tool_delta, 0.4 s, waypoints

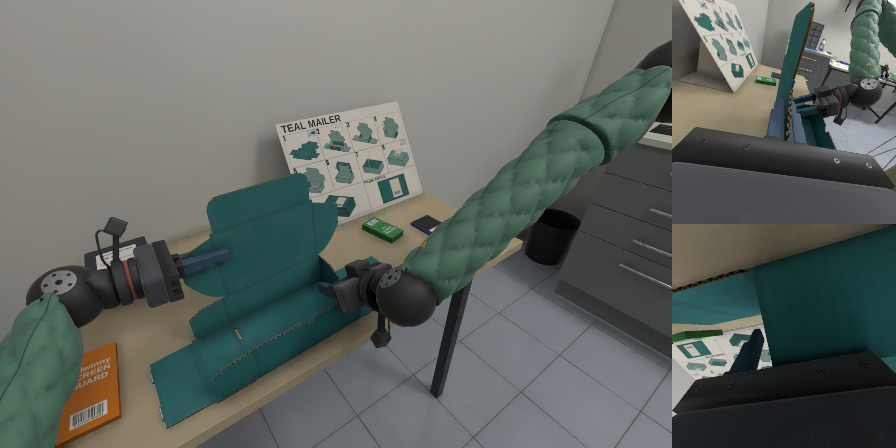R -7 457 505, -49 49 72, -82 0 -57, 60. L -205 342 449, 82 9 56, 56 -2 -83, 3. Base. Camera 504, -1 54 84, 100 2 0

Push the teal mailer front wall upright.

R500500501501501501460 L497500502499500499497 B500500500
